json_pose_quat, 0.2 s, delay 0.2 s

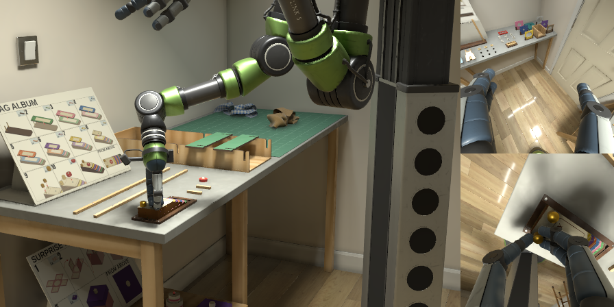R 485 -99 50, 0 -1 -100, 12 -99 1, 6, tips 0 -14 145, 12 10 146, -12 9 146. L 489 418 523, 76 31 -57, 38 -92 1, 126, tips 0 75 145, 12 -74 147, -12 -74 147. Base. Camera 447 1435 547, -9 -97 -24, -100 10 0
{"right": {"position": [0.485, -0.099, 0.050], "rotation": [0.005, 0.998, 0.061, -0.002], "gripper": 0.006, "thumb": [0.000, -0.014, 0.145], "index": [0.012, 0.010, 0.146], "middle": [-0.012, 0.009, 0.146]}, "left": {"position": [0.489, 0.418, 0.523], "rotation": [0.085, -0.868, -0.175, -0.458], "gripper": 0.126, "thumb": [0.000, 0.075, 0.145], "index": [0.012, -0.074, 0.147], "middle": [-0.012, -0.074, 0.147]}, "base": [0.000, 0.000, 0.000]}

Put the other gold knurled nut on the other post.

{"right": {"position": [0.487, -0.098, 0.050], "rotation": [0.000, 0.915, -0.402, -0.003], "gripper": 0.000, "thumb": [0.000, -0.010, 0.144], "index": [0.012, 0.007, 0.145], "middle": [-0.012, 0.007, 0.146]}, "left": {"position": [0.490, 0.419, 0.523]}}
